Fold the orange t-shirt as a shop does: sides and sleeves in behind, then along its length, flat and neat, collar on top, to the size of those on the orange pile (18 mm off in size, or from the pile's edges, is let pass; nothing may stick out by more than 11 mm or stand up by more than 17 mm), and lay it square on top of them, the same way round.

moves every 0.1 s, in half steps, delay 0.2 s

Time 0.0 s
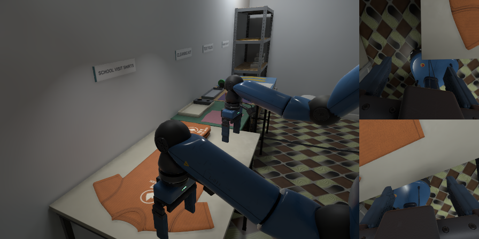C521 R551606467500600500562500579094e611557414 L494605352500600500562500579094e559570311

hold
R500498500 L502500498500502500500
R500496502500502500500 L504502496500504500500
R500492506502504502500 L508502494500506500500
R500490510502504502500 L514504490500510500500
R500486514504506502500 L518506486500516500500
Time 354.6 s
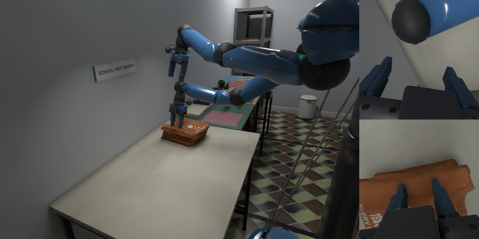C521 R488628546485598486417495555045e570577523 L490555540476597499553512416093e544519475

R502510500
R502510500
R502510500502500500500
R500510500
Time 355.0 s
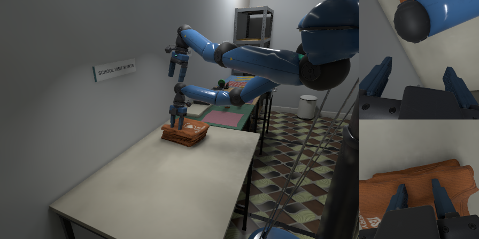C521 R488630546485598486417495555045e570577523 L490555540476597499553512416093e544519475

R500512500502500498500
R500512500
R500512500
R500510500
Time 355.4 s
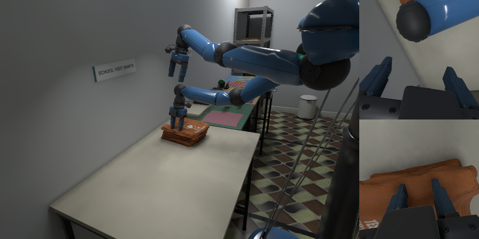C521 R488632546486598488417495555045e570577523 L490554540476597499553512416093e544519475

R500500500
hold
hold
hold
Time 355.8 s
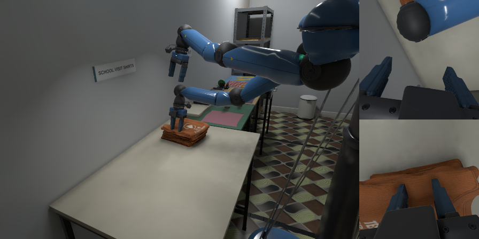C521 R488632546486598488417495555045e570576523 L490554540476597499553513416093e544519475

hold
hold
hold
R500498500
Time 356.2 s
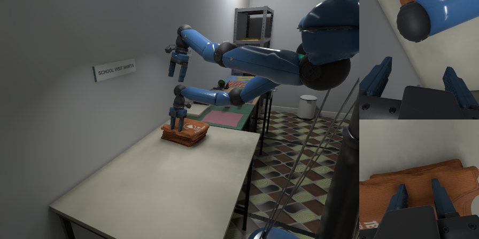C521 R488632546486598488417495555045e570576523 L490554540476597499553512416093e544519475

R502496500
R502492500500500502500
R500486500
R500482500500500502500
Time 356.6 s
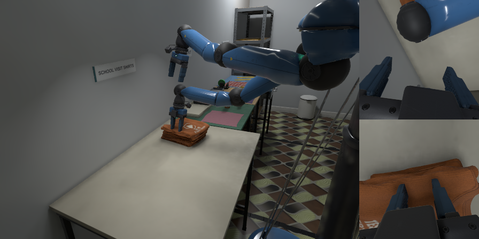C521 R488632546486598488417495555045e570577523 L490555540476597499553512416093e544519475

R502478498500500504500
R502478494498500504500
R502478490498500504500
R502480484498500504500
